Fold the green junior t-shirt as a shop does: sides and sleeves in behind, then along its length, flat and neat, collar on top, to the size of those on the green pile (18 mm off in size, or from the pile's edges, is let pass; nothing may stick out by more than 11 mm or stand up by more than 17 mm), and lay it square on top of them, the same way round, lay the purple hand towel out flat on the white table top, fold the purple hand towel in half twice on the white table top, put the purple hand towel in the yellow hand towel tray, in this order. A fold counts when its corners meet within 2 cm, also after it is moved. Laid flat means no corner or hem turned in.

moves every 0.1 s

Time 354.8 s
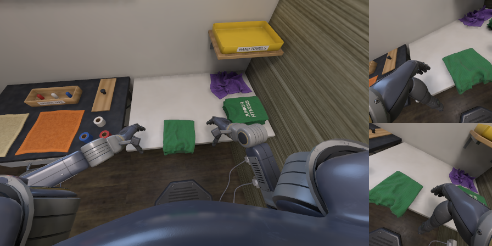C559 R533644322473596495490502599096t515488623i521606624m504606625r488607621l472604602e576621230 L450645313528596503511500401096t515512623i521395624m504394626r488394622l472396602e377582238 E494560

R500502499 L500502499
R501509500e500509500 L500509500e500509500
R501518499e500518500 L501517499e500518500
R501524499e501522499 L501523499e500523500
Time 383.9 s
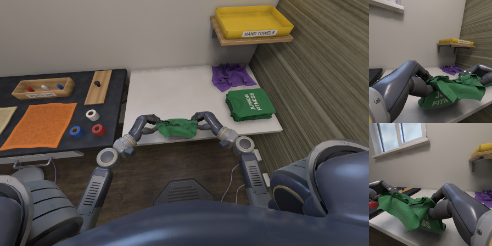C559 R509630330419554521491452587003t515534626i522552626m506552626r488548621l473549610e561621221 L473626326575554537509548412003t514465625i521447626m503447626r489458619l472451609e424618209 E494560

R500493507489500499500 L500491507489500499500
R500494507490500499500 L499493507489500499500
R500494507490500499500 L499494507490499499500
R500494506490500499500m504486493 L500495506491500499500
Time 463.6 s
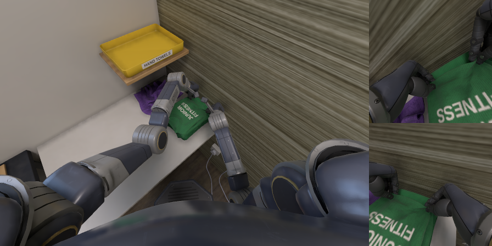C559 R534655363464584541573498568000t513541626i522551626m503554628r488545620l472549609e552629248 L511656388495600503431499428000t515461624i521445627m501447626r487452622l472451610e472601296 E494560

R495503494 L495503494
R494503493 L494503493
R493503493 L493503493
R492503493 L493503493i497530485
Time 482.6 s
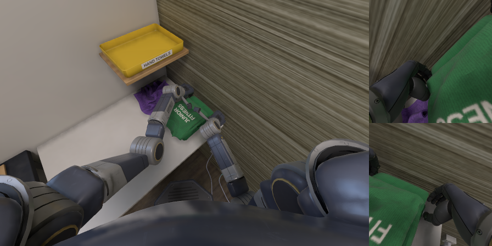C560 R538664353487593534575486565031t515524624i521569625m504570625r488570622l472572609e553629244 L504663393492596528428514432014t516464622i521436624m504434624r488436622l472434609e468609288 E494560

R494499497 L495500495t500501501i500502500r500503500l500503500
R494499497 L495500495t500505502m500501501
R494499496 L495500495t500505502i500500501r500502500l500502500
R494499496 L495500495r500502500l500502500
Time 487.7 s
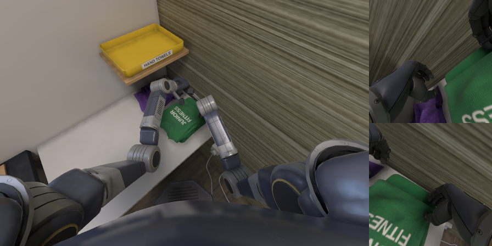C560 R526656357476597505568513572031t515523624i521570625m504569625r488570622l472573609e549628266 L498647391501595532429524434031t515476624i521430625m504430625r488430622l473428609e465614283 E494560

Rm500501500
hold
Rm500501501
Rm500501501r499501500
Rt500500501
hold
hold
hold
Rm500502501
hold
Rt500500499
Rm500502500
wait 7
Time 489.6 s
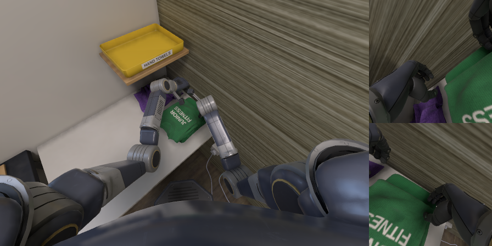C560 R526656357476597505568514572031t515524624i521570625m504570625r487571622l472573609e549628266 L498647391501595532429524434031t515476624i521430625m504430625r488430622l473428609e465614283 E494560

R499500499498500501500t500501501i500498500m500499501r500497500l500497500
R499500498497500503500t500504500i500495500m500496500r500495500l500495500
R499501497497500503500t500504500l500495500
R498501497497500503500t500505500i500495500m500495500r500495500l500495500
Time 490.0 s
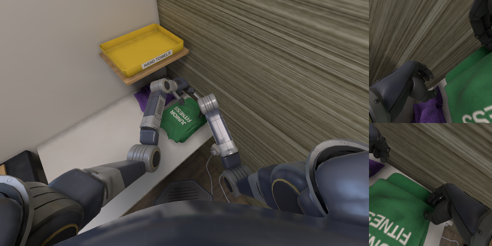C560 R526656357472596501568519571024t515527624i521565625m504566625r487566622l472568609e549628267 L498647391501595532429524434031t515476624i521430625m504430625r488430622l473428609e465614283 E494560

R498500498497500503500t500504500i500495500m500496500r500495500l500495500
R498500498497500503500t500504500i500495500m500496500r500495500l500495500
R498500498497500503500t500504500i500495500m500496500r500495500l500496500
R498500497497500503500t500504500i500495500m500496501r500495500l500496500
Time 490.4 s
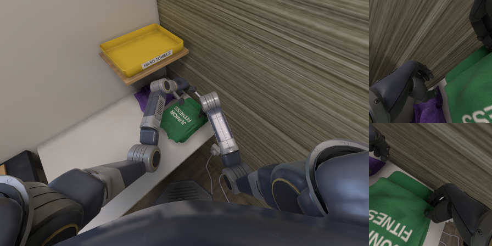C560 R525656356468595496567525570013t515532624i521560626m504561625r487560622l472562609e549628269 L498647391501595532429524434031t515476624i521430625m504430625r488430622l473428609e465614283 E494560

R499500497497500503500t500504500i500495500m500496501r500495500l500496500
R498500498497500503500t500504500i500494500m500496500r500495500l500496500
R498500498497500502500t500505500i500494500m500495500r500495500l500496500
R498500497497500502500t500505500i500493500m500495500r500495500l500496500
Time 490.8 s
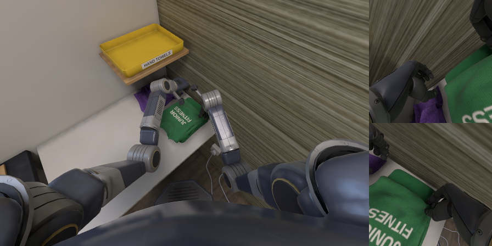C560 R524656355464593492566531569005t516535625i522555626m504556626r487554622l472557609e549628270 L498647391501595532429524434031t515476624i521430625m504430625r488430622l473428609e465614283 E494560

Rt499506500i500492499m500495500r500494500l500496500
R499500499500500501500t499507500i499492498m500494500r501494500l500495500
Rt500504499m500494499l500495500
Ri499497499m500493499l500495500
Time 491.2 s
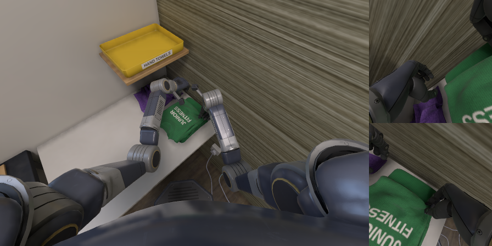C560 R524656355463592491565533568002t515534626i521551626m504552627r488548622l472551609e549627270 L498647391501595532429524434031t515476624i521430625m504430625r488430622l473428609e465614283 E494560

Rt501516495i499492497m500495497
Rt503534486i498484493m501492495
Rt506548474i497476487m501488492
Rt507550470i496473486m501486492
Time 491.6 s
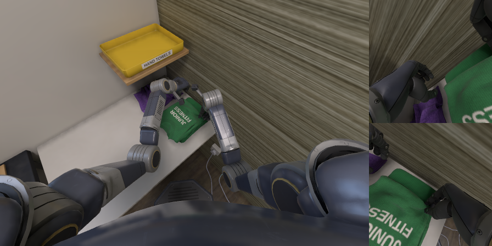C560 R524656355463592491565533568000t516537626i523551626m503553626r488547622l472549609e549628270 L498647391501595532429524434031t515476624i521430625m504430625r488430622l473428609e465614283 E494560

Ri494474486
hold
hold
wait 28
R500500499501501501500
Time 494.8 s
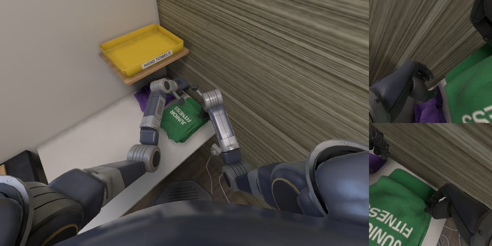C560 R524656355463592492565533568000t516537625i521552626m507553626r488547622l472549609e549628270 L498647391501595532429524434031t515476624i521430625m504430625r488430622l473428609e465614283 E494560

R500499499503502503500 L501500498499499500500
R501499498504503504500 L501500496498499501500
R501498498505503504500 L502499495497500502500
R501497498505503505500 L502499495496500502500
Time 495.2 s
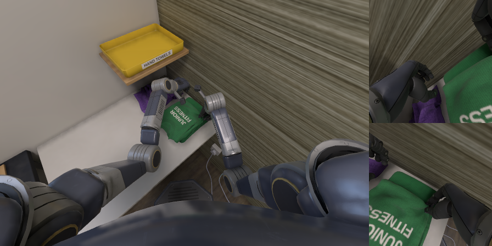C560 R524655355457590499566532568000t516537625i521552626m507553626r488547622l472549609e549628267 L498647389499596529429520432031t515476624i521430625m504430625r488430622l473428609e466614283 E494560

R501497498505504505500 L502500495495499502500e506494504
R500498499505504505500 L504501493493499502500
R500498499505504504500 L505501493492499503500
R501497499505504504500 L505501492491499504500
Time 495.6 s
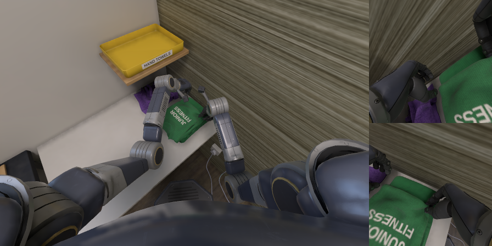C560 R524655355451587508568532566000t516537625i521552626m507553626r488547622l472549609e550629262 L500648387495598518429509430031t515476624i521430625m504430625r488430622l473428609e468612285 E494560

R501497498505504504500 L504502492489499504500
R500498498505503503500 L504502493489498503500
R500499498504502501500 L504504494489498503500
R499499499503502501500 L504507494490500504500
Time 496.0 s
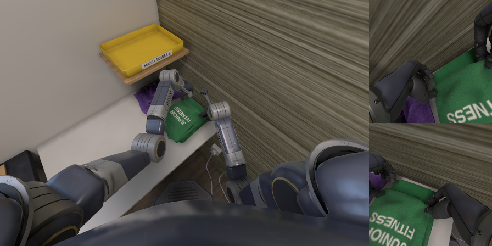C560 R524654355448584516570531565000t516537625i521552626m507553626r488547622l472549609e551630257 L502650383490599501431493428031t515476624i521430625m504430625r488430622l473428609e470607290 E494560

R499500499503501500500 L503509495491500504500
L502510496494500502500
L500510498
L499510499500500500500
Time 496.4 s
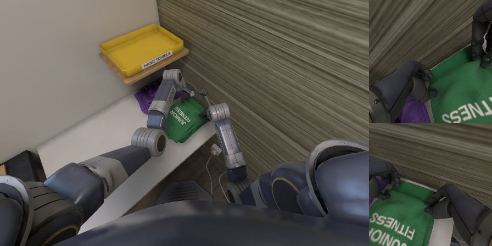C560 R524654355448584518570529565000t516537625i521552626m507553626r488547622l472549609e551630255 L502655382487599494431486429031t515476624i521430625m504430625r488430622l473428609e471603294 E494560

L500508499
L500504499
L499503498
hold
Lt501500500
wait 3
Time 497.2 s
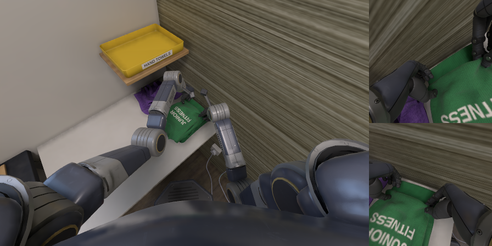C560 R524654355448584518570529565000t516537625i521552626m507553626r488547622l472549609e551630256 L503656382486599494431486429031t515476624i521431626m504430625r488430622l473428609e471603294 E494560

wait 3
Li500499501
hold
Lt502501501
Lt501500500i500501500r500501500l500501500
L499502498499500500500t501495500i500506500m500505500r500506500l500505500
L499502497498500501500t500495500i500507500
L498501496i500507499r500506500l500505500
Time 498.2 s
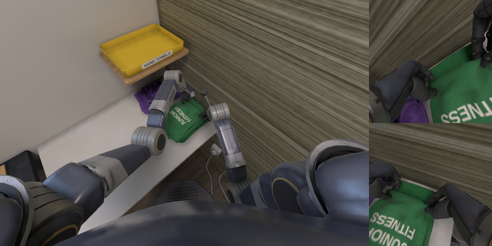C560 R524654355448584518570529565000t516537625i521552626m507553626r488547622l472549609e551630256 L502656382486599492431484429024t514474625i521436626m504434625r488435622l473432609e471602295 E494560

L498501496499500502500t501495500i500507499m500505500r500506500l500505500
L498502497498500502500t501495500i500506500r500506500l500505500
L498502497t501495500m500505500r500506500l500505500
L498502497499500501500t501494500i500505500m500505500r500506500l500505500
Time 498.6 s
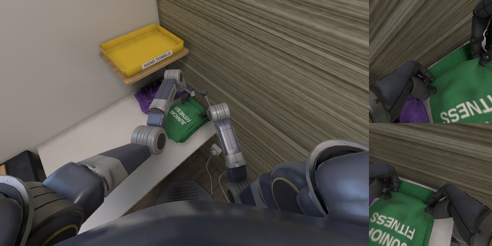C560 R524654355448584518570529565000t516537625i521552626m507553626r488547622l472549609e551630256 L502656381484598490432482429014t514470625i521442626m504439625r488442622l472438609e471602295 E494560

L498502497498500502500t501494499i500507499m500505500r500506500l500505500
L497502496498500502500t501493499i500507499m500505500r500506500l500505500
L497502496498500502500t501493500i500506500m500505500r500506499l500505500
L497502497i500505500m500505500r500506499l500505500
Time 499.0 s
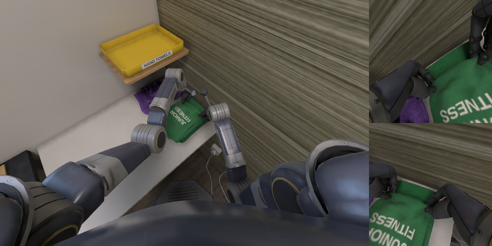C560 R524654355448584518570529565000t516537625i521552626m507553626r488547622l472549609e551630256 L501656381481597488432478430006t514467625i521447626m504444626r487449622l472444609e471601296 E494560

L497502497498500501500t501499500i500506499m500505500l500505500
L497503497t501499499i500506498m500506499r500503500l500506500
L497503497499500501500i500503499m500507499
Lt500493498m500502499
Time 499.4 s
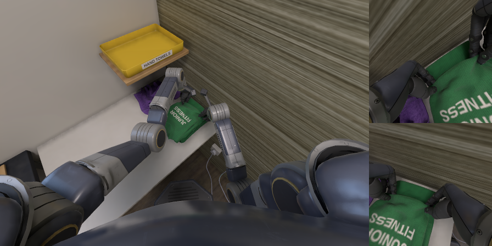C560 R524654355448584518570529565000t516537625i521552626m507553626r488547622l472549609e551630256 L501656380480597486433476430004t515469625i522450626m504449626r487453621l472451609e471600297 E494560

Lt502475492i498511496m501505497
Lt504460482i497520491m501509494
Lt507452473i497526486m501512493
Li497526486m501513493
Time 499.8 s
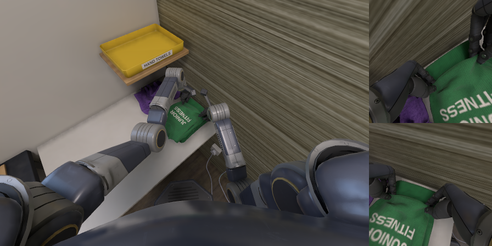C559 R524654355448584518570529565000t516537625i521552626m507553626r488547622l472549609e551630256 L501656380479597486433476430001t515465625i521449626m504449625r487453621l472451609e471600297 E494560

hold
Lt507453472i497528485
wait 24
R499499499 L499501498
R499498498 L499499498
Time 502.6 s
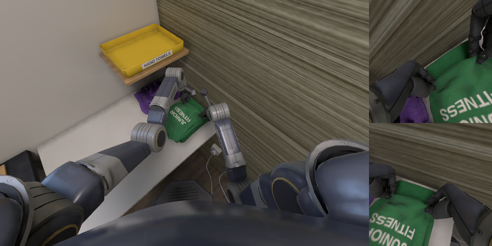C560 R524654355448584518570529565000t516537625i521552626m507553626r488547622l472549609e551630256 L501656380479597486433476430000t515465625i521449626m501449625r487453621l472451609e471600297 E494560

R499497498500500501500 L498498498
R499496498 L498496498499500501500
R499495497 L499494498
R499494497 L499492498
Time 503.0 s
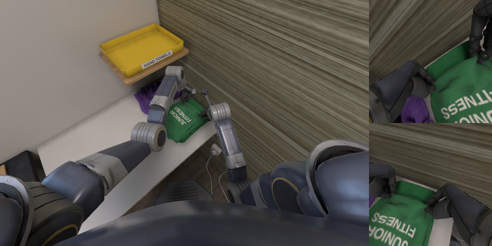C560 R524652354448583518570530565000t516537625i521552626m507553626r488547622l472549609e551630255 L500654380478596485433474430000t515464625i521449626m501449625r487453621l472451609e471599297 E494560

R499494497499500500500 L499492497500500501500
R499494498 L500491498499500501500
R499493498 L500491498
R500492498500500501500 L500491498499500501500
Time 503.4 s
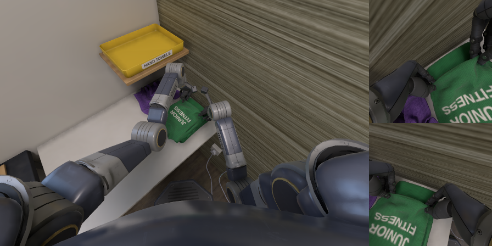C560 R524650354447583517570531565000t516537625i521552626m507553626r488547622l472549609e551630256 L500650379477596484433473431000t515464625i521449626m501449625r487453621l472451609e472599297 E494560

R500492497 L500490498
R501491497 L500489498499500501500
R501490498 L500489498499500501500
R501490498 L501489498499500501500
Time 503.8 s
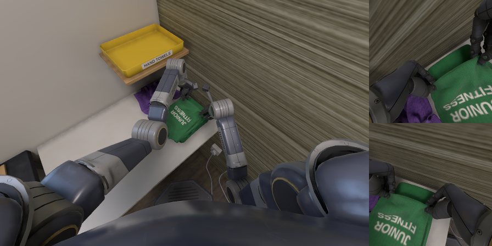C560 R524646353447583517569531565000t516537625i521552626m507553626r488547622l472549609e551629257 L501646379476595482434470431000t515464625i521449626m501449625r487453621l472451609e472597298 E494560

R500490497 L501489498499500501500
R500490497 L501490497
R500490498 L501490498
R501490498 L500490498
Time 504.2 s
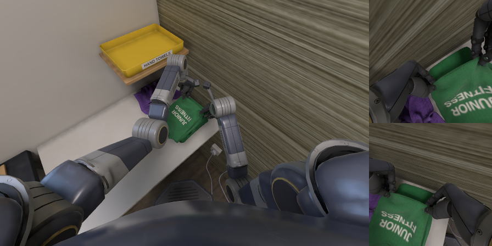C560 R524642352447583517569531565000t516537625i521552626m507553626r488547622l472549609e550629259 L501642378475595482434469431000t515464625i521449626m501449625r487453621l472451609e473596299 E494560

R501490499 L501490498
R502491499 L502490498
R502491499 L502491499
R502492499 L502492499
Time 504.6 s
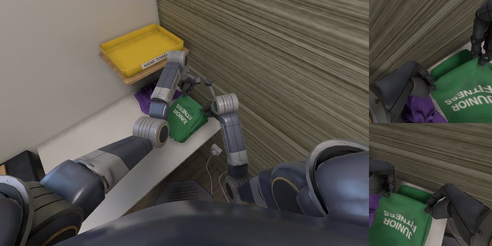C560 R525638352447583517569531565000t516537625i521552626m507553626r488547622l472549609e550629261 L502638378475595482434469431000t515464625i521449626m501449625r487453621l472451609e474595299 E494560

R502492500 L502492499
R502492500 L501493500
R502493499 L501494500
R501495499 L501494499
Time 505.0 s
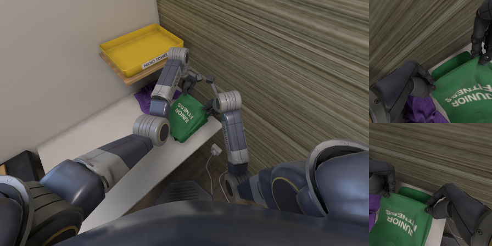C560 R527635353447583517569531565000t516537625i521552626m507553626r488547622l472549609e550629262 L503635379475595481434469431000t515464625i521449626m501449625r487453621l472451609e474593300 E494560

R501495500 L502494499
R501496500 L501496499
L500498499
R500499499
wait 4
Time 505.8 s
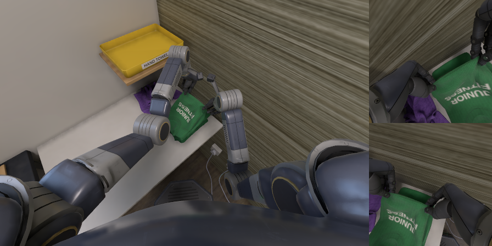C560 R527634353447583517569531565000t516537625i521552626m507553626r488547622l472549609e550629264 L504634379475595481434469431000t515464625i521449626m501449625r487453621l472451609e475592300 E494560

R500499500501500499500 L500499500
R502498501 L501498501501500499500
R502498502501500499500 L502498502502500499500
R503499503502500498500 L503499502502500499500
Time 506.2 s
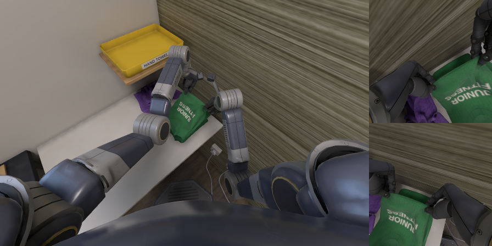C560 R528634354448584518570529565000t516537625i521552626m507553626r488547622l472549609e550629264 L505634380476596483434471431000t515464625i521449626m501449625r487453621l472451609e475592300 E494560

R503499503502500498500 L503499503502500498500
R503500503502500498500 L503499503502500497500
R503500503503500497500 L502500503502500498500
R503502503503500497500 L502502503503500498500
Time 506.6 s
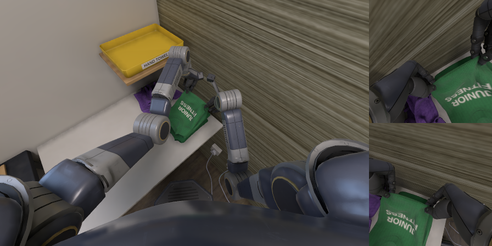C560 R530634356452585521571524566000t516537625i521552626m507553626r488547622l472549609e550629263 L506634382479597486433475430000t515464625i521449626m501449625r487453621l472451609e475592300 E494560

R502504503502500498500 L502504502503500497500
R502506502502500498500 L503506502503500497500
R503507502503500497500 L503507502502500498500
R503508502503500497500 L502507502502500498500
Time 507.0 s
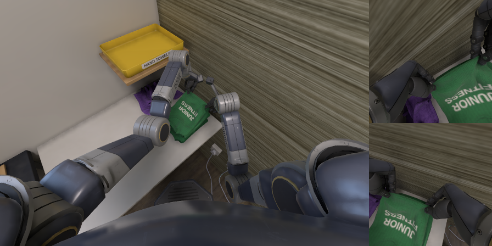C560 R531637358455586524572519567000t516537625i521552626m507553626r488547622l472549609e550629261 L508637384483598489432480430000t515464625i521449626m501449625r487453621l472451609e474593300 E494560

R502507503503500498500 L502507502503500497500
R502507503502500498500 L502507502503500497500
R502508502502500497500 L502507502503500498500
R502508501502500497500 L501508501502499498500
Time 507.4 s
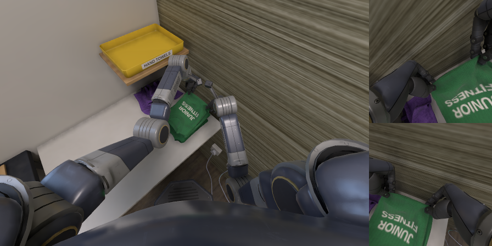C560 R533641359458587527572514568000t516537625i521552626m507553626r488547622l472549609e551629259 L509641385486599494431486429000t515464625i521449626m501449625r487453621l472451609e474595299 E494560

R501507501502500498500 L502508501502500498500
R501507502503500498500 L502507501502500498500
R501508502 L501507501502500498500
R501507501502500499500 L500507501502500498500
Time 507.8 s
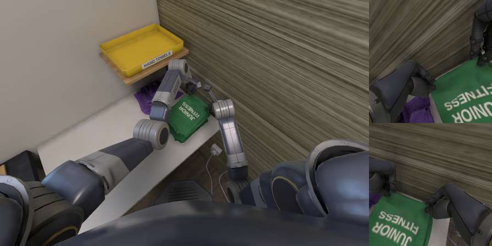C560 R533645361460587529572510568000t516537625i521552626m507553626r488547622l472549609e551630257 L510645386489599496431490428000t514464625i521449626m501449625r487453621l472451609e474596298 E494560

R501506501502501498500 L500507501502500498500
R501506501 L501507500
R500506500501500499500 L501506500502500499500
R501505500502500499500 L500505500
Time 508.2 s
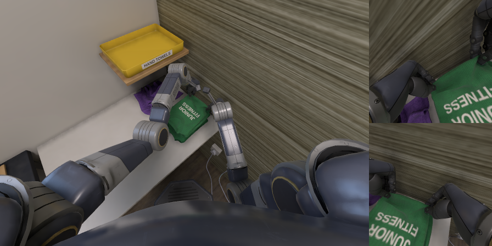C560 R534648362462587531573507568000t516537625i521552626m507553626r488547622l472549609e551630255 L511648387491600499431493428000t514464625i521449626m501449625r487453621l472451609e473598297 E494560

R500505500 L500504500501500499500
R500504500501500499500 L500504500501500499500
R500503500 L500503500501500499500
R500502500501500499500 L500503499
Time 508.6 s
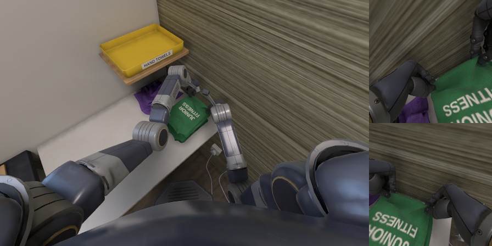C560 R534650362463587532573506568000t516537625i521552626m507553626r488547622l472549609e551630254 L511650388492600500431494428000t514464625i521449626m501449626r487453621l472451609e473598297 E494560

R500501499
R499500499 Lm504513493
hold
hold
R500501499500500499500 L499501499501500499500
